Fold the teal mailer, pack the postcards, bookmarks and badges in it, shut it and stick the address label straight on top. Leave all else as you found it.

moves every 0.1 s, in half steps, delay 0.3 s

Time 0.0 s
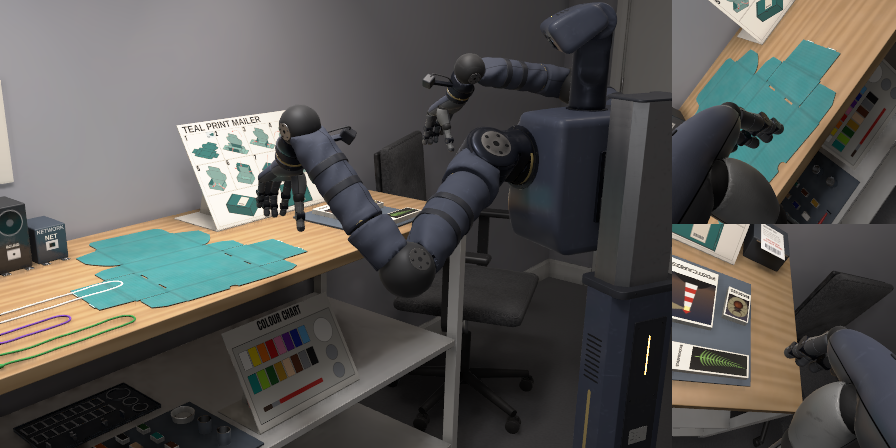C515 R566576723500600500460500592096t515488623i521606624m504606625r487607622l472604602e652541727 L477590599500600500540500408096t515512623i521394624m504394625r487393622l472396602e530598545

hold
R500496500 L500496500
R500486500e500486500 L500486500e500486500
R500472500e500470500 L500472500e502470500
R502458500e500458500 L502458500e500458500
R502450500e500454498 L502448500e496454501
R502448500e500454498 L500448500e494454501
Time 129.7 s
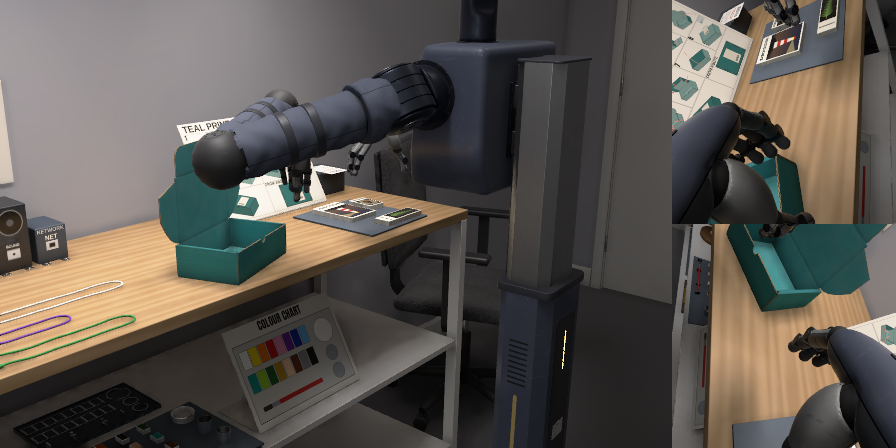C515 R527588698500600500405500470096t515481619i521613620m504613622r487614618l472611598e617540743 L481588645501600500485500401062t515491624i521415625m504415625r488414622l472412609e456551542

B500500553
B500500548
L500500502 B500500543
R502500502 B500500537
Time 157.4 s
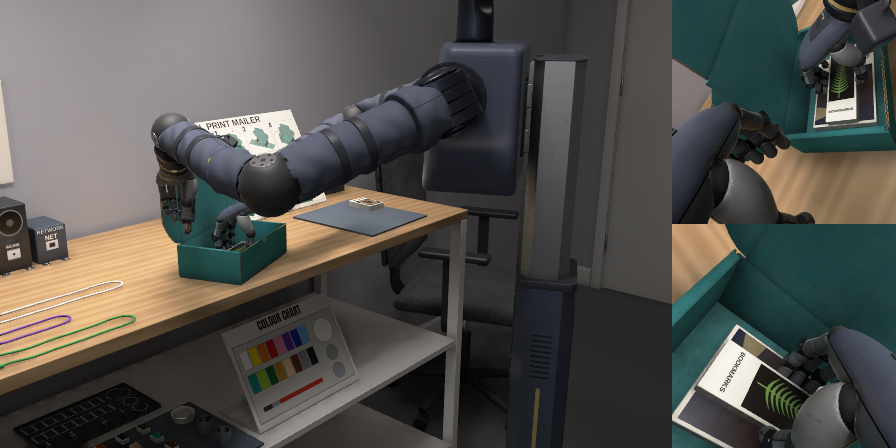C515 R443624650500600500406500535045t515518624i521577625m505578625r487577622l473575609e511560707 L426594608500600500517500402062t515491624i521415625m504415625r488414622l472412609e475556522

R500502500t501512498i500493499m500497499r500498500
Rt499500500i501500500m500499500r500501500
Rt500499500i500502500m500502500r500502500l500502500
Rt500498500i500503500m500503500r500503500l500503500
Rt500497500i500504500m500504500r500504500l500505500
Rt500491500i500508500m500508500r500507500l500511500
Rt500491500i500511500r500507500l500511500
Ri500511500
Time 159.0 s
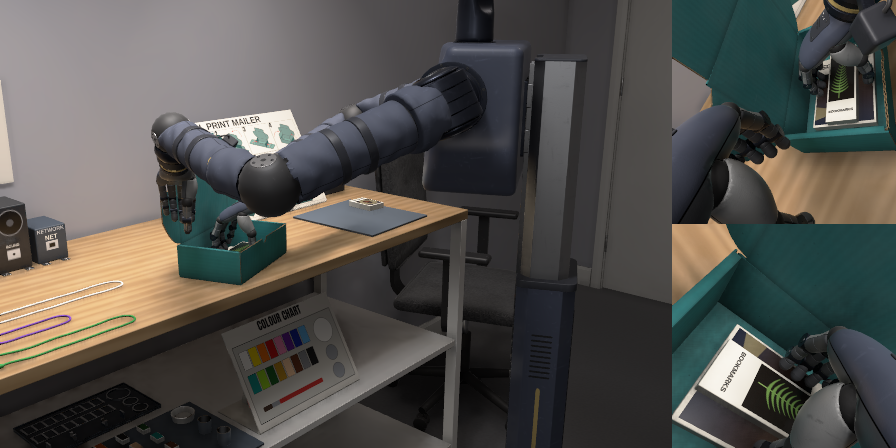C515 R443624650500600500406500535067t515506624i521589625m504587625r487587622l473586610e511561707 L426594608500600500517500402062t515491624i521415625m504415625r488414622l472412609e475556522

R500466500m500501500
R500444500
R510426517m500499500e502458528
R528414547
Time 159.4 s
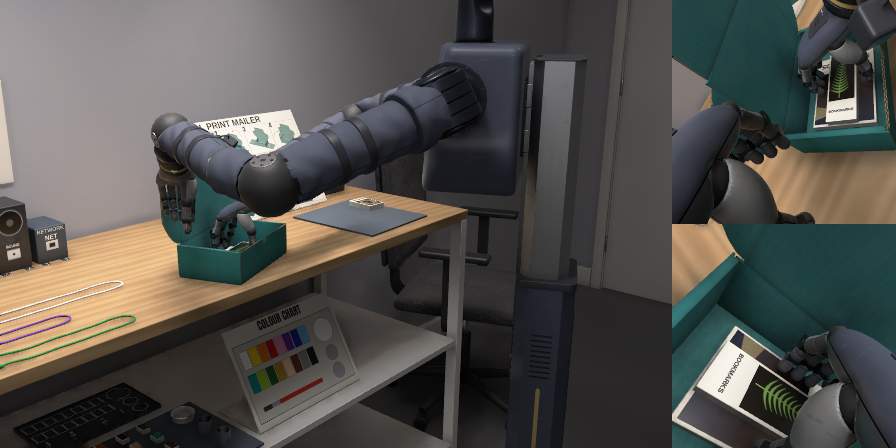C515 R443623650500600500406500535066t515506624i521588626m504588626r487587622l473586610e511560707 L426595608500600500517500402062t515491624i521415625m504415625r488414622l472412609e475556522

R545428579
R550460604
R550484618e583476592
R548492621e592476587
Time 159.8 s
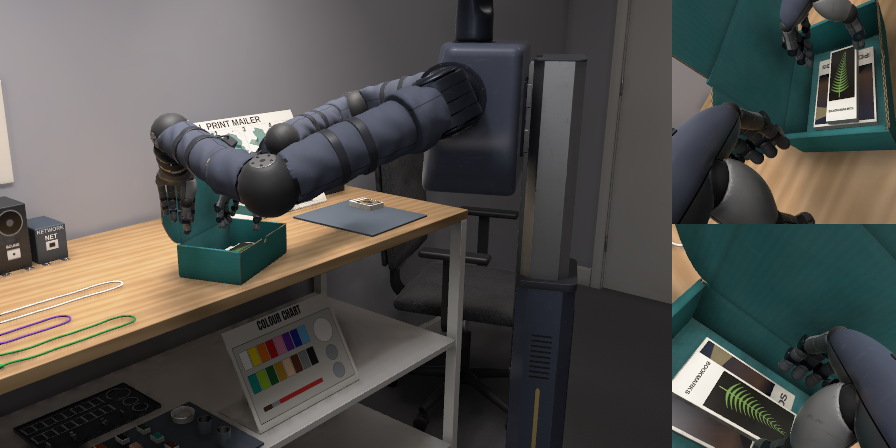C515 R446607656499600500406499535066t515506624i521588626m504587626r487587622l473586610e513553714 L426595608500600500517500402062t515491624i521415625m504415625r488414622l472412609e475556522

R550490618e599476578
R554488616e604478567
R556486616e609476558
R557484613e613474550
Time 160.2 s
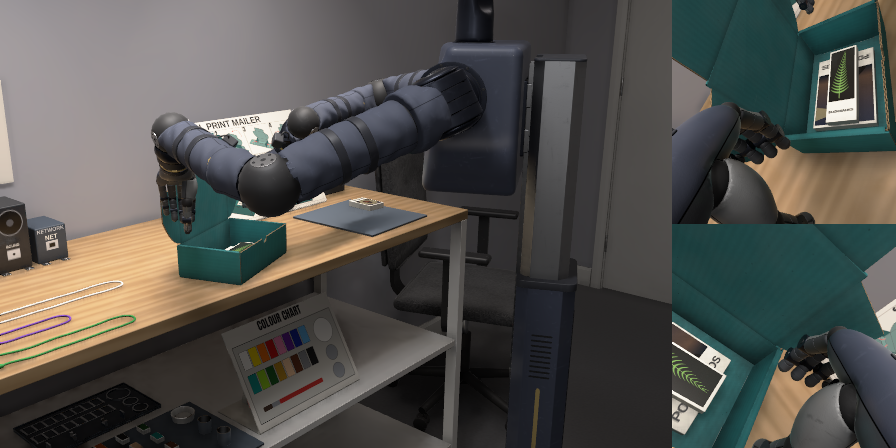C515 R457603680499600500406499535066t515506624i521588626m504587626r487587622l473586610e529547732 L426594608500600500517500402062t515491624i521415625m504415625r488414622l472412609e475556522

R559484611500496498500e621470543
R563486609500488498500e621468530
R570492604500476500500
R577496597500460500500
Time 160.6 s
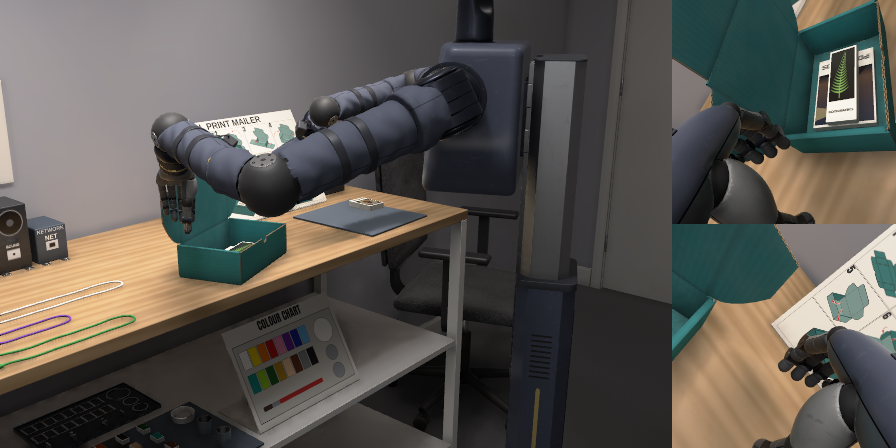C515 R468600702500600500406500535066t515506624i521588626m504587626r487587622l473586610e553542745 L426594608500600500517500402062t515491624i521415625m504415625r488414622l472412609e475556522

R578500591500450500500
R573500583500450500500
R567500578500454500500
R562500575500456500500
